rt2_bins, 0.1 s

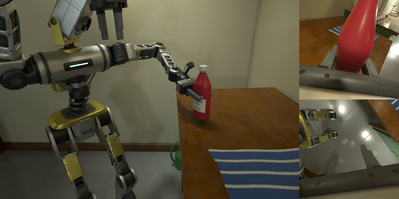R 349 43 396, 0 0 -100, 97 25 0, 56. L 462 366 124, 95 -16 -26, -17 -99 -1, 52. Camera 892 -247 433, -73 56 -39, 63 77 -7

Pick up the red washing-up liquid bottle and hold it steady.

0 139 134 122 128 128 119 125 130 112 128 128 128 119 148
